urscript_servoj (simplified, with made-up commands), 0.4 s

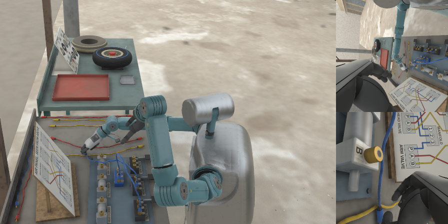R joints 71 32 -55 59 63 -46 -49, 726 -280 877, 43 -29 -85, 56 83 0, 15, tips 17 25 106, 17 66 107, 7 44 74. L joints 149 54 -70 83 125 -102 -49, 388 277 1392, 58 5 -81, 0 100 6, 96, tips 15 12 123, 21 -106 124, 4 -106 125. Torso joints 264. Base. Camera 145 1435 2153, 8 -87 -49, -99 -12 7
right: servoj([1.2429, 0.5644, -0.9578, 1.0332, 1.0923, -0.8067, -0.8476])
right: rq_move(216)
right: set_thumb([0.017, 0.025, 0.106])
right: set_index([0.017, 0.066, 0.107])
right: set_middle([0.007, 0.044, 0.074])
left: servoj([2.5987, 0.9481, -1.2212, 1.4506, 2.1840, -1.7754, -0.8536])
left: rq_move(0)
left: set_thumb([0.015, 0.012, 0.123])
left: set_index([0.021, -0.106, 0.124])
left: set_middle([0.004, -0.106, 0.125])
set_torso([0.264])
set_base([0.000, 0.000, 0.0000])

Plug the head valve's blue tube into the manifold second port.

right: servoj([1.2340, 0.5426, -0.9606, 0.9872, 1.0656, -0.7673, -0.8405])
right: rq_move(220)
right: set_thumb([0.017, 0.027, 0.107])
right: set_index([0.018, 0.067, 0.108])
